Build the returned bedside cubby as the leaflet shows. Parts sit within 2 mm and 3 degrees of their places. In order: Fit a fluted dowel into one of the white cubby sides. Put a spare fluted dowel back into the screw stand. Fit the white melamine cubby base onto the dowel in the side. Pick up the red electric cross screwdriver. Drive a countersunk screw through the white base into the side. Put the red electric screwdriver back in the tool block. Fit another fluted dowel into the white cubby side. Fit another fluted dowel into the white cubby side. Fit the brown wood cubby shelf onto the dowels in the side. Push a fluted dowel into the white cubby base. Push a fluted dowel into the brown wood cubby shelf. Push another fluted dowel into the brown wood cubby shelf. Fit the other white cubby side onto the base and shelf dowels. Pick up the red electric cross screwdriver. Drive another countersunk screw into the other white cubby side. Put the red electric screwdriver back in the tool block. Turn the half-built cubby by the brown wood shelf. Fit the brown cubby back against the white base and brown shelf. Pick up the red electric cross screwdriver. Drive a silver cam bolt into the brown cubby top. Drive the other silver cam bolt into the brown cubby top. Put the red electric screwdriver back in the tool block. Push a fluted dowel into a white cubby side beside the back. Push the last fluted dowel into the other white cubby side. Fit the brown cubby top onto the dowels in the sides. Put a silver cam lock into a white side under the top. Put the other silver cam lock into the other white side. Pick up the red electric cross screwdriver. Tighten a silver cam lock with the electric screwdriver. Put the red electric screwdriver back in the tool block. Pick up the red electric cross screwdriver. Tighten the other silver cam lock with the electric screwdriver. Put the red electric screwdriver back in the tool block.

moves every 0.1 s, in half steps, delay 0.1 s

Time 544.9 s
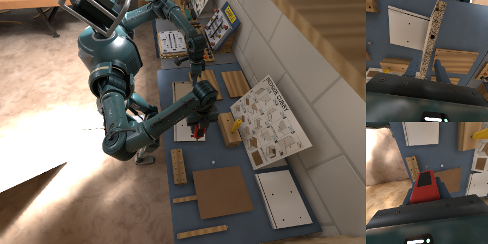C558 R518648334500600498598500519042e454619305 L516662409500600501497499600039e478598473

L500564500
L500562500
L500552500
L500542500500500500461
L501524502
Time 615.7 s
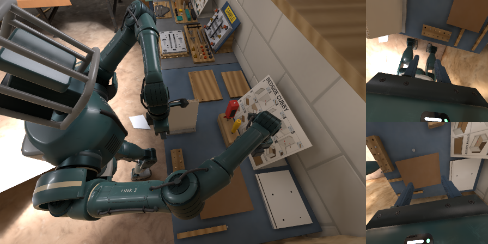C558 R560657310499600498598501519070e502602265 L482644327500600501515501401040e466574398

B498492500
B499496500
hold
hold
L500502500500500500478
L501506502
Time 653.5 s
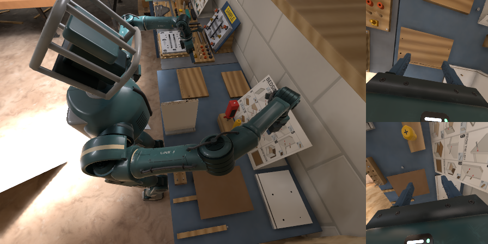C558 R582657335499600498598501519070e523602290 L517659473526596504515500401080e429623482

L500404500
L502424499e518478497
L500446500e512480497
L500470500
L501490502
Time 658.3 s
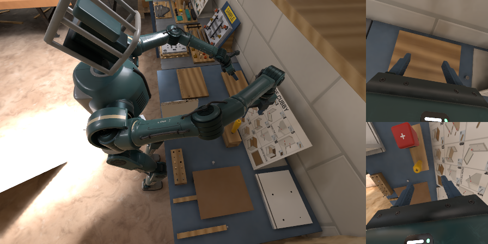C558 R579657360499600498598501519070e520602315 L595704471562578509514500401080e490636476

L522510496
hold
L502500499
hold
hold
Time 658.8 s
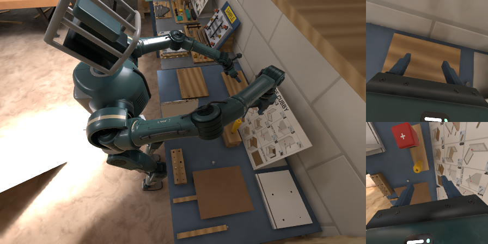C558 R578657360499600498598501519070e520602315 L598706470564577509514500401080e492638472

L500504500
L502510499
L504524499502498499500
L504538499
L501546497
L503544497
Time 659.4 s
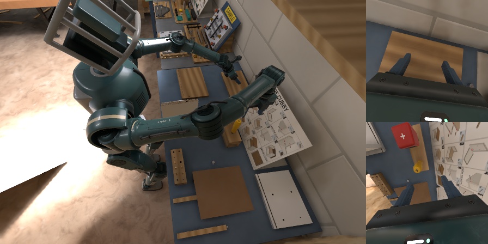C558 R578657360499600498598501519070e520602315 L598712469564576510515500401080e493643468

L499536498
L494526500
L477516501
L455518501
L436518502
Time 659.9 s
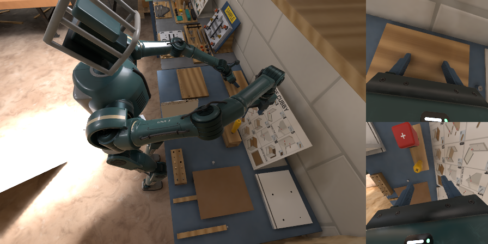C558 R578657360499600498598501519070e520602315 L595717469565575510515500401080e491644472

L421520501
L414520500
L411520499
L416520499
L420520499
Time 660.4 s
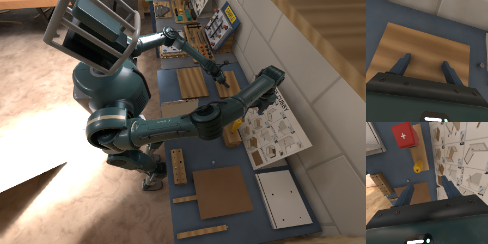C558 R578657360499600498598501519070e520602315 L577717468566574510515500401080e477640488

L434520501
L449518501
L468506502
L481492501
L492468501
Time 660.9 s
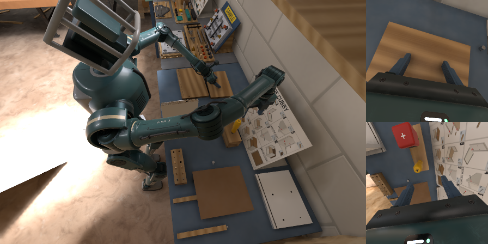C558 R578657360499600498598501519070e520602315 L564717468565575510515500401080e470639494

L498446501
L500446500e493464509
L500458500
L500476500
L500490500
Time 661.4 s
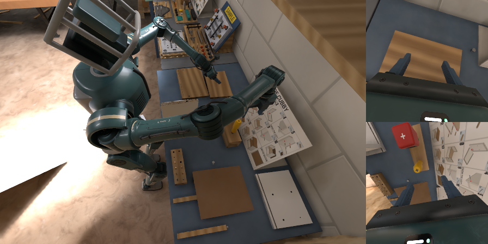C558 R578657360499600498598501519070e520602315 L564705468564576510515501401080e468632496

hold
L500498500
hold
hold
R500500506502500499500 L500494500
R498500516508498499500 L500484500
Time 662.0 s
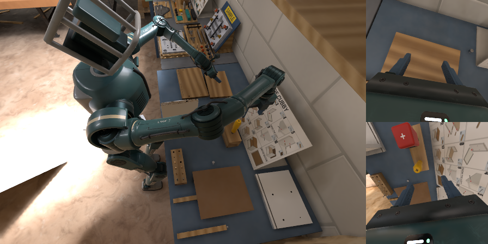C558 R579657361499600498598501519070e520602315 L564704468564576510515501401080e468632496

R496502538519494499500 L500462500
R493502559532490498500 L499438498
R489500582544486497500 L502414499
R488496595552486496500 L500400500
R489484601556488495500 L500394500
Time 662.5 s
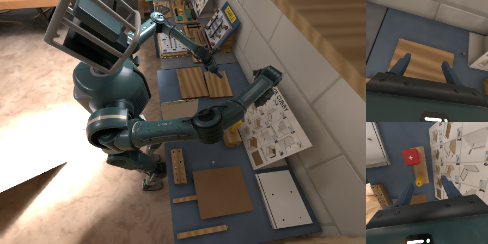C558 R576656378500595530596491527070e521606311 L564685468564576510515501401080e465625498

R488472600558492494500 L500390500
R486460596558494494500 L499390498
R487448587559498496500 L500392500e495456498
R491436579559502496500 L502392499
R495428569559506496500 L502398499
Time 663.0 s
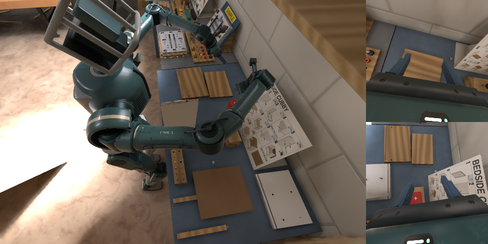C558 R573643402502567574594474521070e522614306 L564656468564576511515501401080e462614499

R499422556559510496500 L500420500
R505416545558514499500 L500440500
R511412532556520499500 L500466500
R516410517555524502500 L502484499
R520410503551528503500
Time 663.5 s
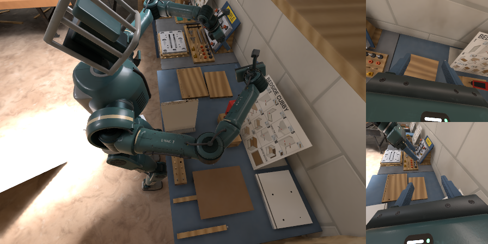C558 R575620413517521596595470490070e522623300 L564642468564576510515501401080e463610497

R526416490548530507500
R531424475545534510500
R536432460542538513500
R538444448537540518500
R539460437532542522500
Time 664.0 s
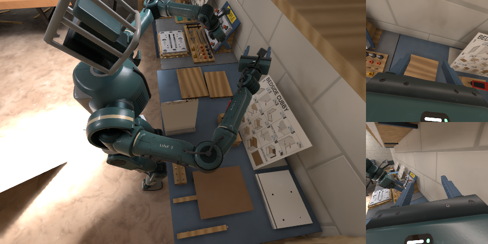C558 R583601405547488587587492452070e519615292 L564642468564576511515501401080e463610497

R539478424526544526500
R534496418519544531500
R525516412512544536500
R515534414505542539500
R501550416497538542500
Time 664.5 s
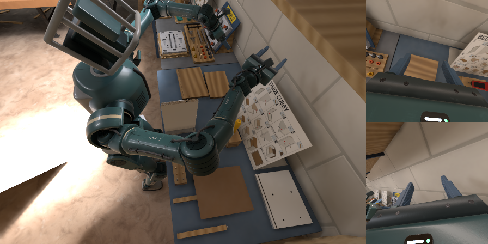C558 R590601386578493563562522425070e508590287 L564642468564576511515501401080e463610497

R485562418492534544500e458446482
R469572422484530547500e462464474
R456578427481524549500e467478470
R441578433475516546500e470490467
R432574437473512545500e476504460
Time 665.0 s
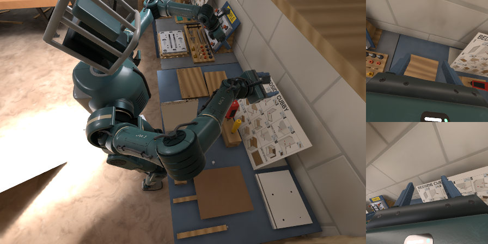C558 R583620364586535537527531409070e498581279 L564642468564576511515501401080e463609497

R424570440470508544500e483520457
R419564442469502542500e484522459
R417558443468498539500e483520464
R418546446470498533500e486518469
R433536456475496529500
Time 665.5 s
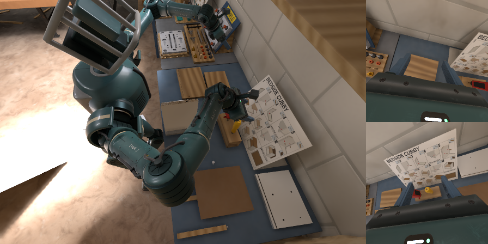C558 R562637346567572517514510401070e493587268 L564642468564576511515501401080e463609497

R451526470481496523500
R472514483487498511500
R489504494495498504500
hold
hold
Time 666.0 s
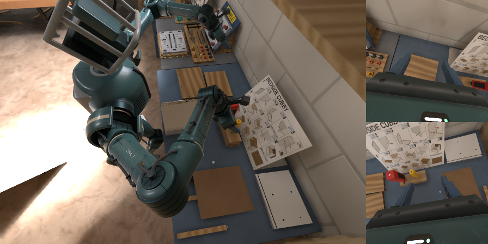C558 R553642340557582509515500401070e491587266 L564642468564576511515501401080e463609497

R501500502
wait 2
R500500500
hold
B499504500
B499509500
B498514500
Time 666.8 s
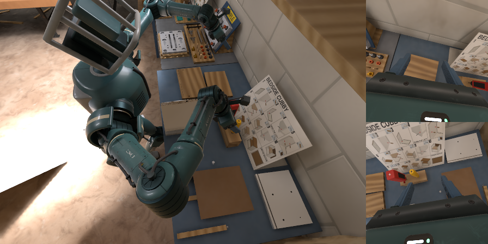C558 R553642340557582509515500401070e491587268 L564641469564576511515501401080e462609499

B497519500
B496523500
B496526500
L499500503 B496529500
B495532501
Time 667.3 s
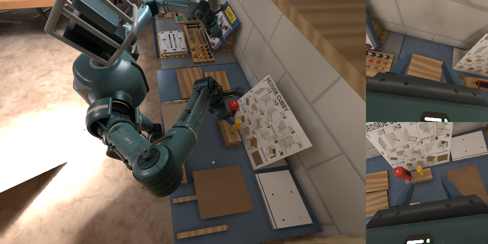C558 R549642354557582509515500401070e487587280 L560642482564576511515501401080e458609511

B495535501
B494536500
B494537500
B494537500
B495537500
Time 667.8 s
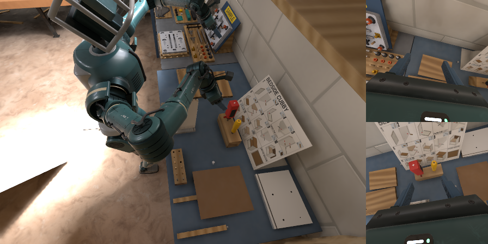C558 R543642371557582509515500401070e481587299 L554641500564576511516501401080e452609531

B495536500
B495535501
B495532501
B495530500
B495526500
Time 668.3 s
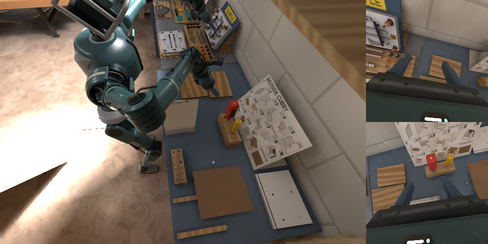C558 R538642389557582509515500401070e476587317 L548642518564576511516501401080e446609548

B496523500
B497519500
B498514500
B499509500
B500505500
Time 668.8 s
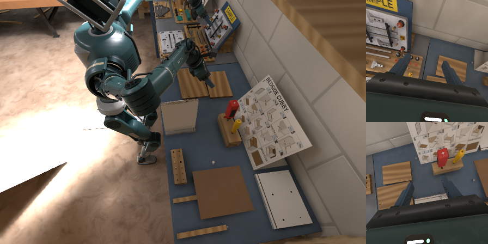C558 R534642400557582509515500401070e473587326 L545642528564576511516501401080e443609557

hold
hold
hold
hold
hold
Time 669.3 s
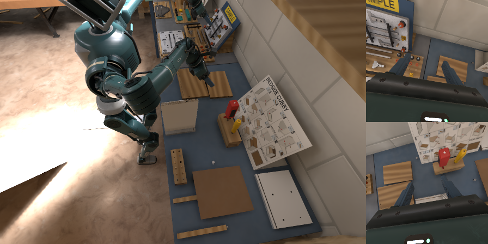C558 R534642400557582509515500401070e473587327 L545642529564576511516501401080e443609558

R503506503500500500460 L501506497500500500460
R507514508501500502460 L504516494499500503460
R516530517500500504460 L509536486499500507460
R526548526498502505460 L515558479499502509460
R536568537499502507460 L522580470498502512460
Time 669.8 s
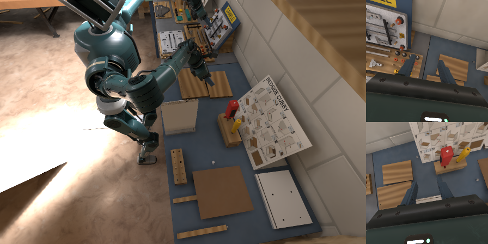C558 R538648404555583508515500401039e478588331 L547649526561579510515501401048e447611556

R541582544499502509461e557516561 L525594464497502514460
R546586546499502509500e560524569 L526600462498502516462
R547586548499502509500e558532570 L525600460498502516500
R545588549499500509500e554538571 L525600460497502514500
R545588549499500509500 L525600460499504513500
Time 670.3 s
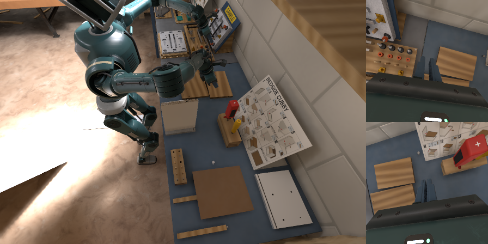C558 R551674418546589506513500401000e494595350 L554678515548587507513500401000e461618548

R545586549499502509500 L526602462499504513500
R545586549499502509500 L526598462497502514500
R545586549499502509500 L522592463497502514500
R545584549499502507500e525568580 L521582466499502513500
R544578545499500507500e516564578 L516564474499502509500
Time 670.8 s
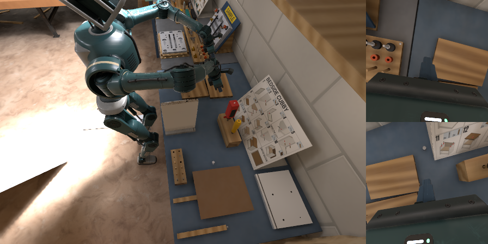C558 R562697431538593504511500401000e503613370 L560703505536593504511500401000e473630534

R537566539499500507500 L511542485500500504500
R526546526500500504500 L506520493499500503500
R516528517501500502500
R509512507
R503504503500500500500
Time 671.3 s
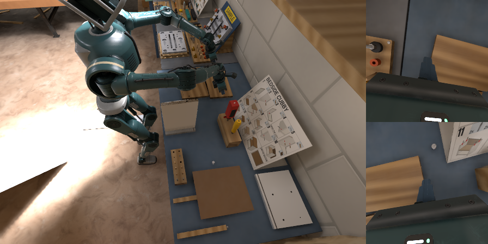C558 R567707437534594504511500401000e504624382 L561707503534594503510500401000e476634529

L500500500
hold
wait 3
R502500499
hold
hold
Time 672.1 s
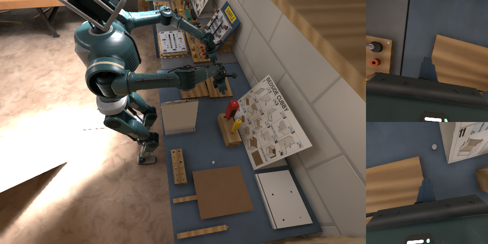C558 R568707437534594504511500401000e504625382 L561707503534594503510500401000e476634529

R500500500
hold
R500502500 L500502500
R500506500 L500506500
R499514498 L500514500
R499524498 L500524500
R499532498500502500500 L500534500
R500536500 L500542500
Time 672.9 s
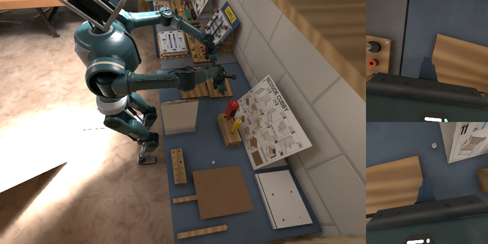C558 R568712436534594504510500400000e504628383 L561712503534594503510500401000e476637528

R500538500 L500540500
R499536498 L500538500
R499528498 L501528497
R500516500 L500518496
R500508504 L500508496
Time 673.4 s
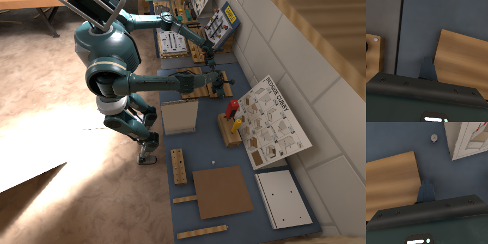C558 R567720436534594503510500400000e504634384 L561721503534594503510500401000e477641525

R499502509 L500504496
R499500509 L501502493
R499500509 L501500491
R499500507 L501500491
R499500507 L501498493
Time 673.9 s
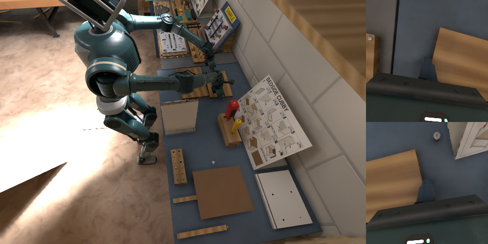C558 R567720438534594503509500400000e504634386 L562722501534594504510500401000e477642524

R499496507500500500500 L501494491
R499488507 L501488491
R499476507e503478501 L501476491
R499460507 L501460491
R499452509 L501450493
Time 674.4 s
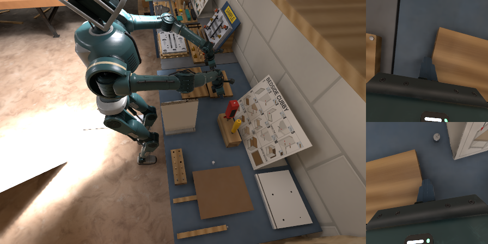C558 R567716438534594502509499400000e504631386 L562717501534594504511501401000e477639525

R499448507 L501446491
R497446508 L501444491
R497444508 L501444491
R499446507 L501446491
R499448507 L501448491e499464507
